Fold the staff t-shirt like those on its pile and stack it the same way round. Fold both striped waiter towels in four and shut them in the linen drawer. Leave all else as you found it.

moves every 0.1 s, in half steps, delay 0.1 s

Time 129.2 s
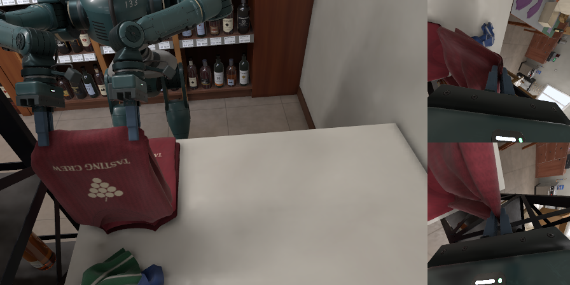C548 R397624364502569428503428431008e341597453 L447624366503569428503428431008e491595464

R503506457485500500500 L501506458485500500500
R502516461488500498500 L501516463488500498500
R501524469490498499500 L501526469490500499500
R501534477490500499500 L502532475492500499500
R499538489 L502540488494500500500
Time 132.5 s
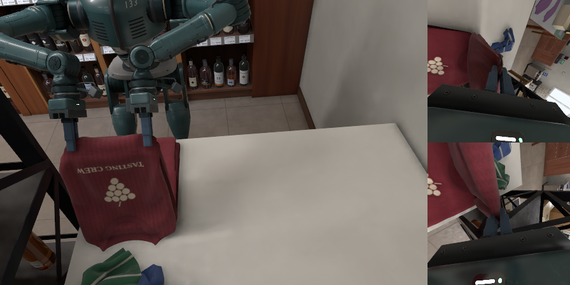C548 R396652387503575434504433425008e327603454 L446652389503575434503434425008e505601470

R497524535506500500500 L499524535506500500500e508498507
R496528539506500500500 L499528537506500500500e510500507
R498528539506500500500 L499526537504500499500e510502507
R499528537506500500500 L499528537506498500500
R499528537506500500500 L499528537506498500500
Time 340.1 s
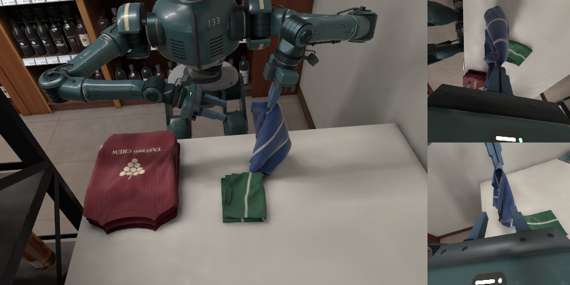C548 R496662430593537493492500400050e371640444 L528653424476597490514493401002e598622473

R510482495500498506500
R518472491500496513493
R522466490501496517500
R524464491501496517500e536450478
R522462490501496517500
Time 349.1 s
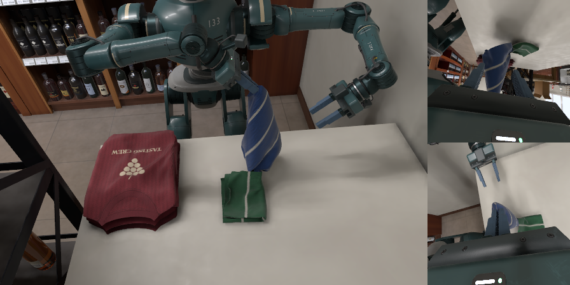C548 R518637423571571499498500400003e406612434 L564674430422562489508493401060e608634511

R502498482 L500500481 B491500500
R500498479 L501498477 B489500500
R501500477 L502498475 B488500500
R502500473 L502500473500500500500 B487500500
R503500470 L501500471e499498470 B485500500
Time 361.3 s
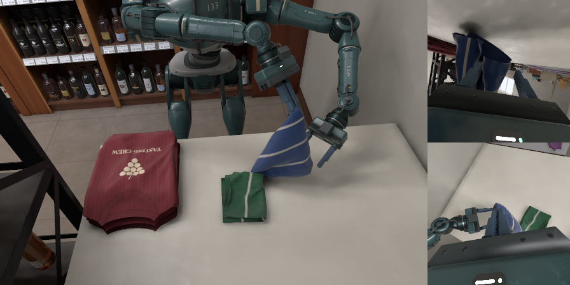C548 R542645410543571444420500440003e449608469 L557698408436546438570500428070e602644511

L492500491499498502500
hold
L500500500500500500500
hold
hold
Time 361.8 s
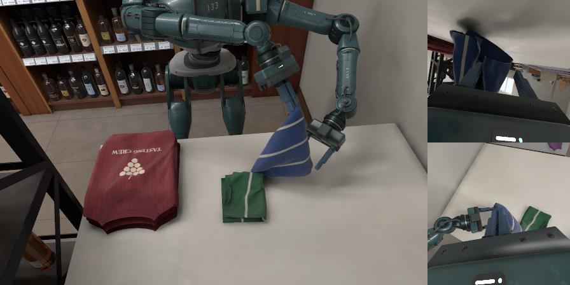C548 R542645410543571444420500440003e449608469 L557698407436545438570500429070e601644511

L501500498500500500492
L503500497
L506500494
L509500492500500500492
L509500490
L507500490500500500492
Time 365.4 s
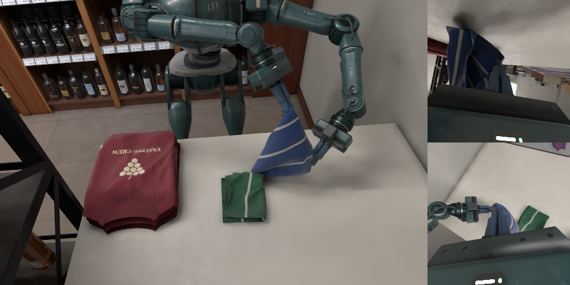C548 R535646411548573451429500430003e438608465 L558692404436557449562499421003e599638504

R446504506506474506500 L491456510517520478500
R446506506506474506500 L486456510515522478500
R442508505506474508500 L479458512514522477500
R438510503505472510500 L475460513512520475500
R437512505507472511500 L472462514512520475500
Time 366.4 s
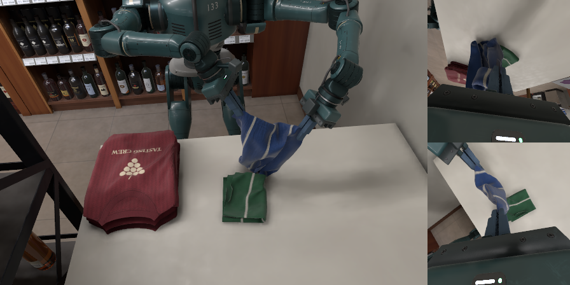C548 R503651413550585483468500405003e410615459 L546671410456589486529499404003e588618490

R432516502503474511500 L465474512506518475500
R433516500501476511500 L465478512504516474500e467462479
R434516498501476511500 L465480512504516474500e464460480
R431518499503476511500 L464480514503516476500
R434518498503476511500 L465482512505516477500
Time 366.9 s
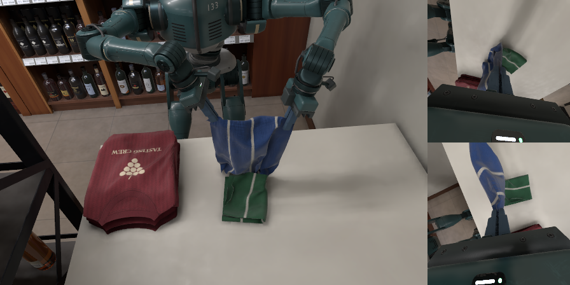C548 R485656413543590495491499400003e400617460 L537664414478597496513499401003e579608484

R448514498501480509500 L472484510504512480500
R463510499500486506500 L479488506502510486500
R481504500
R494502500 L497498501501502498500
hold
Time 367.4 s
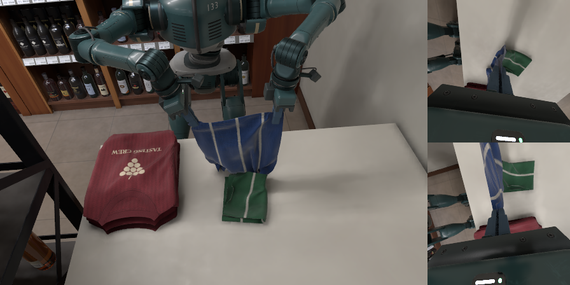C548 R474659413538593501504500400003e397618460 L531661415491600500504500400003e573605481

hold
hold
hold
R500500500500498500500
hold
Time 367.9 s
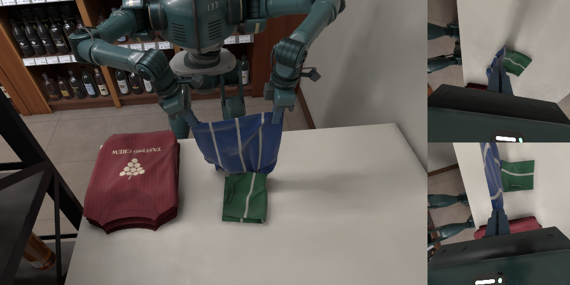C548 R474659413538593501504500400003e397619460 L531661415491600500504500400003e573605481

hold
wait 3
R500492500 L500494500
R500484500 L503488499
R501474498 L503480499
R501468498 L503474497
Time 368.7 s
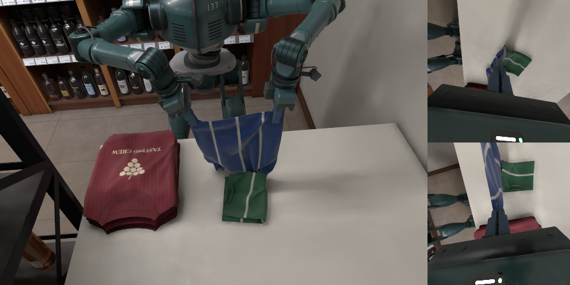C548 R474657413538593502504500400003e398617460 L531659415491600500504500400003e573604481

R501466498 L505472497
R501468498 L504474499
R499474497 L503478499
R501480498 L503484499
R500490500 L501492498
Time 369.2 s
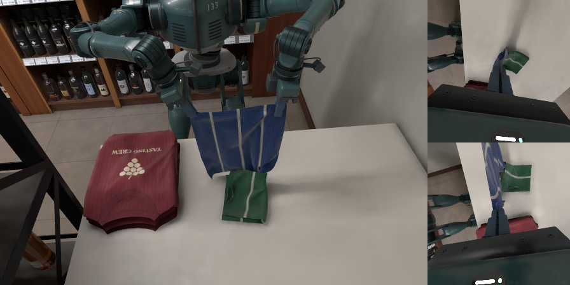C548 R474648412538593501504500400003e400614461 L532653415491600500504500400003e572602482

R500498500501500503500
hold
R500500500
hold
hold
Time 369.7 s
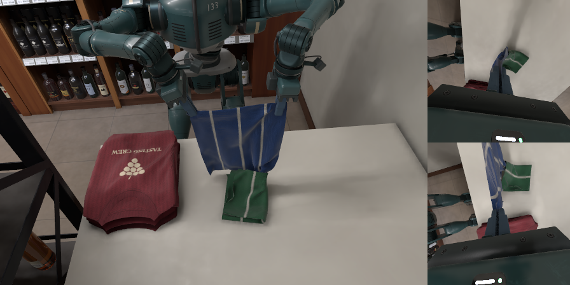C548 R474648412537593502504500400003e400613461 L532652415491600500504500400003e572602482

hold
hold
hold
hold
hold
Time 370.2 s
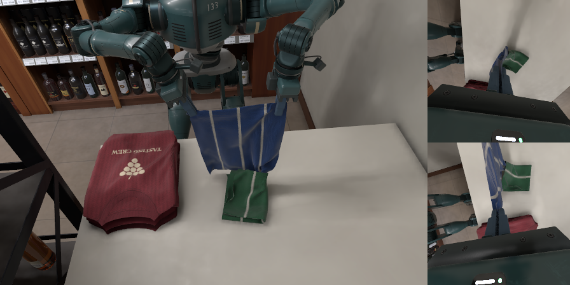C548 R474648412537593502504500400003e400613461 L532652415491600500504500400003e572602482

hold
hold
hold
hold
hold
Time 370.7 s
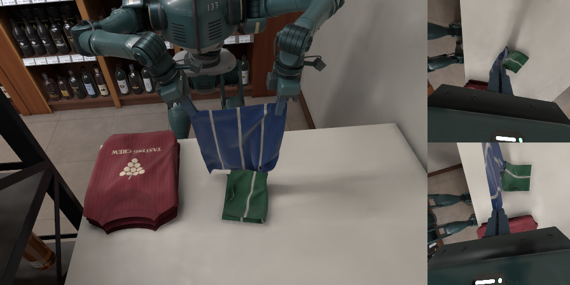C548 R474648412537593502504500400003e400613461 L532652415491600500504500400003e572602482

hold
hold
R499500502
R499500504 L501500504 B502500500
R500500506 L499500508 B504500500
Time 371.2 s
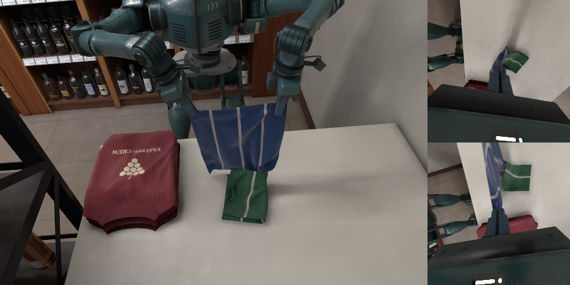C548 R474648412537593502504500400003e400613461 L532652415491600500504500400003e572602482

R499500510 L499500510 B506500500
R500500515 L500500515 B507500500
R498500518 L500500519 B509500500
R497500522 L499500523 B511500500
R497500524 L498500525 B512501500
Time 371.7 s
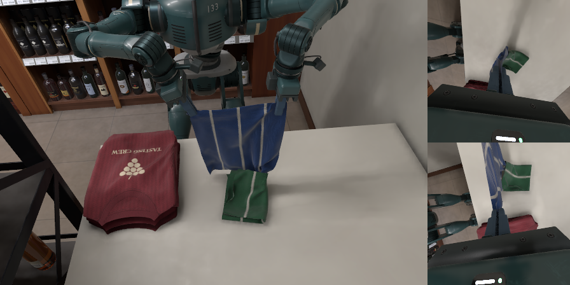C548 R474648412537593502504500400003e397613457 L532652415491600499504500400003e575601480

R498500527 L498500527 B513501499
R499500529 L499500529 B514500499
R499500531500498500500 L499500529 B515500500
R497502530 L499500531 B516500500
R499500531 L498500533 B516501500
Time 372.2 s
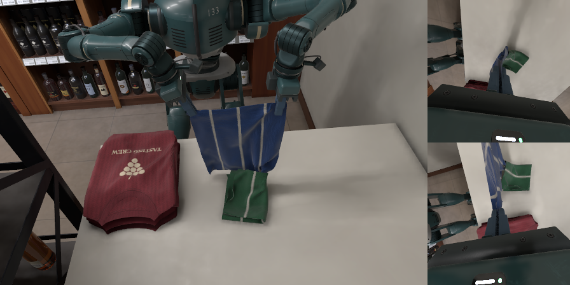C548 R474648412537593502505500400003e392613451 L532652415491600500504500400003e581601477

R498500533 L498500533 B516501500
R496500532 L499500531 B516500500
R497500530 L499500529 B515500499
R496502526 L498500527 B514500499
R498500525 L500498527 B513501500
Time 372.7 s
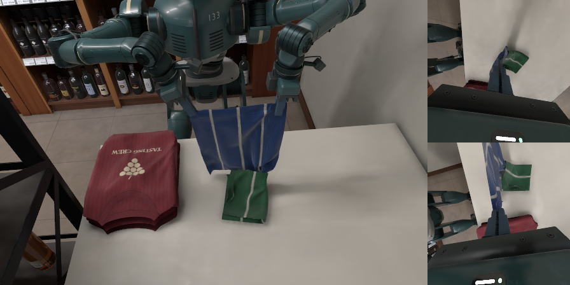C548 R474648412537593502505500400003e388613444 L532652414491600500504500400003e585601473

R498500525 L500498525e509492518 B512501500
R500500521e491490508 L500500521e506492514 B511500500
R498500518 L499500516e505498510 B509500500
R498500514 L498500514e506502506 B507500500
R499500510 L501500511500498500500 B505500500
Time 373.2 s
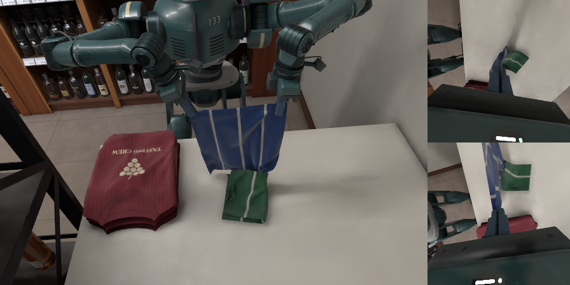C548 R474648412537593502505500400003e386611440 L532652414491600500504500400003e588600471

R500500506 L500500506
hold
hold
hold
L500500500
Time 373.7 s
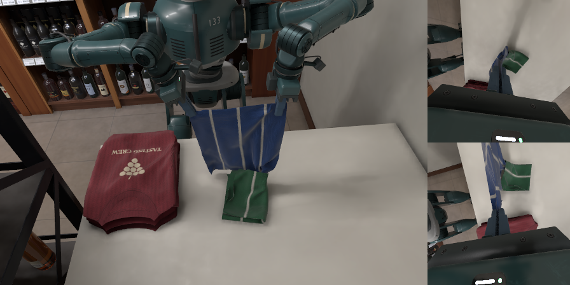C548 R474648412537593502505500400003e386611440 L532652415491600500505500400003e588600470

hold
hold
hold
R499500502 L499500502
R499504508499500502500 L499502508
R497510516499500504500 L500506515
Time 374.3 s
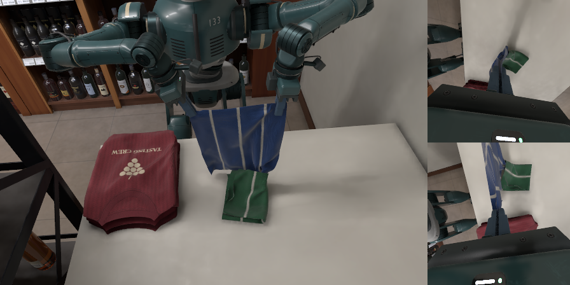C548 R474648413537593502505500400003e386611440 L532652415491600500505500400003e588600471

R498522520498500506500 L500514521
R498530520501502504500 L500524521500502500500
R498534508 L500530506
R498532493502502501500 L499530489503502499500
R500524479504502501500 L500524473504504499500
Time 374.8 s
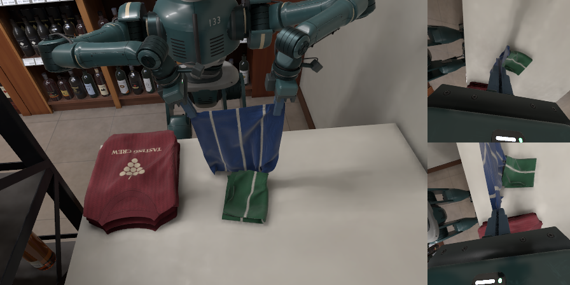C548 R474654416535594502504500400003e385614440 L532658418491600500504500400003e590603471

R501516471504504501500 L501516465504504499500
R500514468504504501500 L500514460504504501500
R498514468504504499500 L498514460504506501500
R500516468504504499500 L498516460
R500518468502504501500 L500518460500504500500
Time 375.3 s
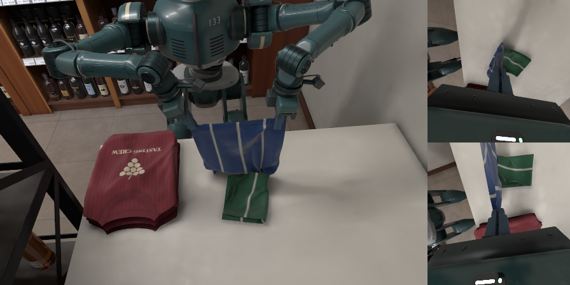C548 R473659408534594504500505400003e388617438 L532662408491599505500505400003e584605463

R499522470497504501500 L499522462
R499526470 L499526464498502499500
R499528470496502499500 L499528464496502499500
R501528469496502499500 L499528464496504501500
R501528469496502501500 L500528466496504501500
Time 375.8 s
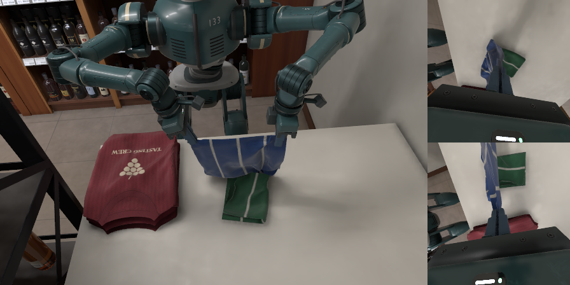C548 R473667399535594502497503400003e390620436 L531670397491600503497503400003e580608457

R499526470496502501500 L500526466496502501500
R499520477 L500522473
R499516483498502499500 L498516480498502499500
L499508489
R499502497 L501502496498500499500
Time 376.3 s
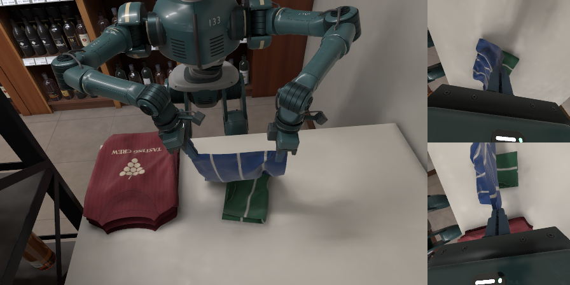C548 R473672394534594499495500400003e391623435 L531675391491600501495501400003e577611453

hold
hold
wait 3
R500500500 L500500500
R500506494497500501500 L500506494
R500514485496500501500 L499514485497500501500
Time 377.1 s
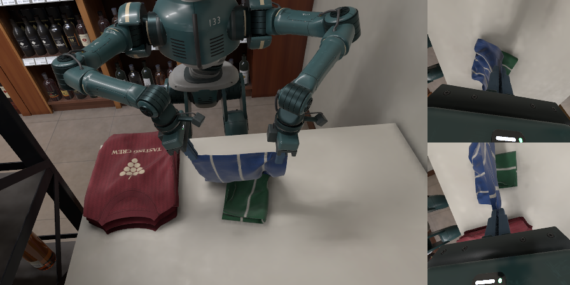C548 R473672393534594498495500400003e391623435 L531675390492600500495500400003e577611453

R499524477494500500500 L497522476494500500500
R499528470492500499500 L497526470491500501500
R498530468492500499500 L498530468491500501500e487508488
R498530466492500499500 L498530466491500501500
R498532466491500501500 L498530466492500499500
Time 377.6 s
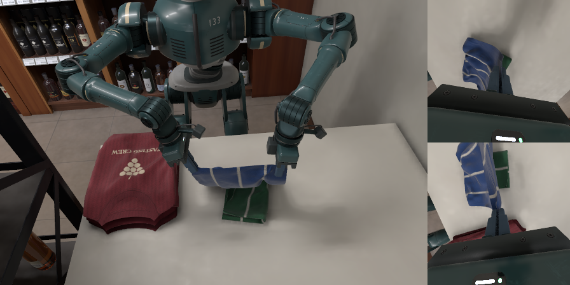C548 R472681385534594491495492400003e393627434 L531683382491599493496492400003e574614450

R498532466491500501500 L498532468492500499500
R500532468489500501500 L500532468489500501500
R499532470489500501500 L498532472489500501500
R500532481491500501500e502508501 L500532481489500501500
R500532494493500502500e503504499 L500532494492500499500
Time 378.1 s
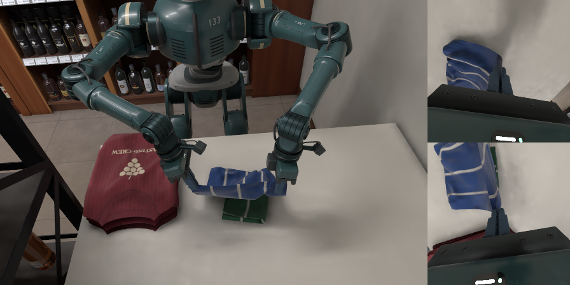C548 R472689378533593484496485401003e396631433 L530692375490598485496485401003e571619447

R500528515494502505500 L501528515496500501500
R500522532498502508500 L501520530
R501520538499502508500 L502520539
R501520538502502507500 L502520540
R500520540506500506500 L504520541504500499500
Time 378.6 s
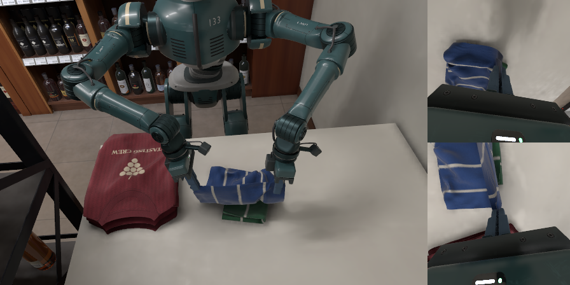C548 R472695385527594482495482402003e394630434 L531698383490598483496483402003e577620451

R501520542510500507500 L504520541511500499500
R501522542512502508500 L504520541513500500500
R502522540514500509500 L504522541513500500500
R502516534513500506500 L502516534511500499500
R503510524507500504500 L501512523509500499500
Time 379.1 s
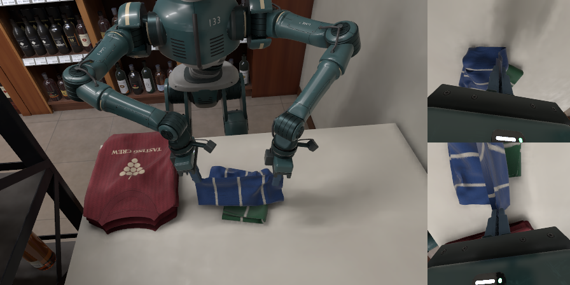C548 R473701396521597493496494400003e396632433 L532703394491599494496493400003e580621453

R500506513503500503500 L500506513
L501502504502502501500
hold
hold
hold
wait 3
